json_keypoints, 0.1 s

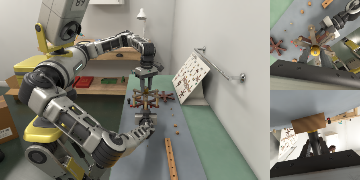R 411 116 844, 0 99 -14, -100 0 0, 29. L 412 117 983, 0 0 -100, -80 -60 0, 35. Base. Camera 383 -717 1386, -3 90 -44, 100 3 0
{"right": {"points": [411.5, -3.1, 861.4, 435.8, 115.7, 844.1, 387.0, 115.6, 844.1]}, "left": {"points": [412.2, 117.0, 1102.8, 389.6, 100.7, 982.8, 434.1, 133.8, 982.7]}, "base": [0.0, 0.0, 0.000]}

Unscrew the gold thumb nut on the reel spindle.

{"right": {"points": [411.6, -2.9, 861.4, 421.4, 115.8, 844.1, 401.4, 115.8, 844.1]}, "left": {"points": [412.2, 117.0, 1102.8, 403.8, 111.1, 982.8, 420.1, 123.5, 982.8]}}
